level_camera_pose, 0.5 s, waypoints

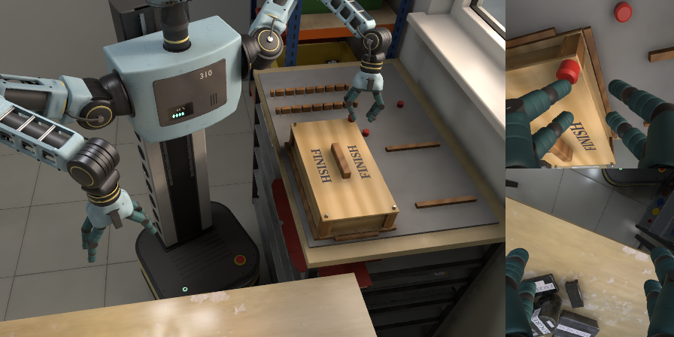R -265 774 536, 0 100 0, 85 0 53, 112, tips 19 -66 131, 19 66 131, -19 66 131, -19 -66 131. L 342 846 1033, -5 95 -32, 100 2 -10, 34, tips 18 25 131, 19 -25 130, -19 -25 131, -19 25 131. Base. Camera 980, 1 72 69, 100 -2 0
R434693384500600500585500553112t500500500i500500500m500500500r500500500 L586711508495595468600502490034t500500500i500500500m500500500r500500500 B500500500

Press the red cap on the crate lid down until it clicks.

L586715508495594468600502490034i500500501
